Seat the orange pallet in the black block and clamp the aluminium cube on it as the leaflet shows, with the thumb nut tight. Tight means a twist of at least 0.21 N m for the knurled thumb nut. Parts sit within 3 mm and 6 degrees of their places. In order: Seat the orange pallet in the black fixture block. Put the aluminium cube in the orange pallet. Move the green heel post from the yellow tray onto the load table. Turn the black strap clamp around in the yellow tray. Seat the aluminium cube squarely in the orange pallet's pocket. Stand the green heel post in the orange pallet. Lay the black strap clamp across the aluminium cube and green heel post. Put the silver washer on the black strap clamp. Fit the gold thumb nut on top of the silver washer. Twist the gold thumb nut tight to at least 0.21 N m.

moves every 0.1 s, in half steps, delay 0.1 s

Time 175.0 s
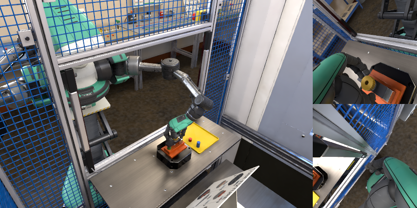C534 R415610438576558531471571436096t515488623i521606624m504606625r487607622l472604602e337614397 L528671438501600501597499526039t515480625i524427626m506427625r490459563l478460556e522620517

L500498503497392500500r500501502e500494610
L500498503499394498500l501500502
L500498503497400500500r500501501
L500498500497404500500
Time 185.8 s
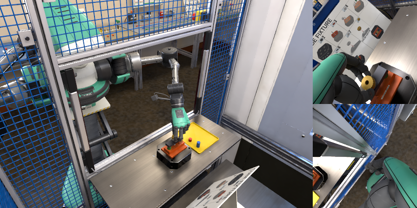C534 R415610438576558531471571436096t515488623i521606624m504606625r487607622l472604602e337614397 L528671439500600500479500598022t517472624i525433625m505435624r490457556l478458551e521618547

L499500498500534500500
L499498498500532500500
L497498500500522500500
hold
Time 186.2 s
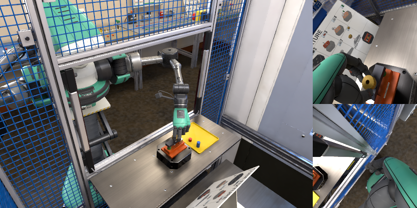C534 R415610438576558531471571436096t515488623i521606624m504606625r487607622l472604602e337614397 L529671439500600500501500600021t514470623i524432625m505437624r490457556l478458551e521618547

hold
Lt502467485i497519493m500513494
L496498501500502500500
L496498501500510500500
L496498501501518502500
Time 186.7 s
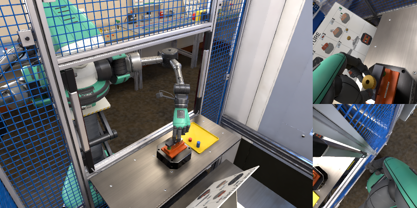C534 R415610438576558531471571436096t515488623i521606624m504606625r487607622l472604602e337614397 L529671439500600500503500600021t514470623i524432625m505437624r490457556l478458551e521619547

L496498501501522502500
L494498499500522500500t503467486i497520493
L494498499500516500500
hold
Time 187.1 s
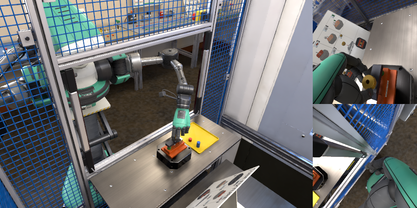C534 R415610438576558531471571436096t515488623i521606624m504606625r487607622l472604602e337614397 L529671439500600500517500599021t515470624i523432625m505437624r490457556l478458551e522619545

hold
L496498501500516500500
L496498501500530500500
L493498501500524500500
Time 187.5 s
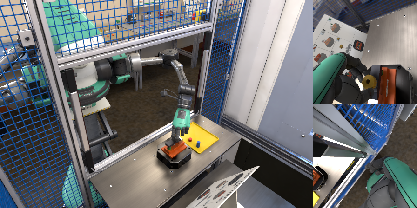C534 R415610438576558531471571436096t515488623i521606624m504606625r487607622l472604602e337614397 L529671439500600500525500597021t517471624i522431625m505438624r490457556l478458551e522619544

Lt499467485i499521493m501511495e501492494
hold
hold
Lt497466485
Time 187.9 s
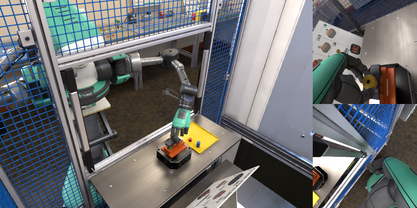C534 R415610438576558531471571436096t515488623i521606624m504606625r487607622l472604602e337614397 L529671439501600500532500595021t517471624i523432625m506438624r490457556l478458551e522618543

Lt498474490i498516495m500508496
Lt499491498i499505499m500503499
Lt500501500i500499500m500499500
L496498501t500501500m500499500
Lt500501500i500498500m500498500
Lt500501500i500498500m500498500
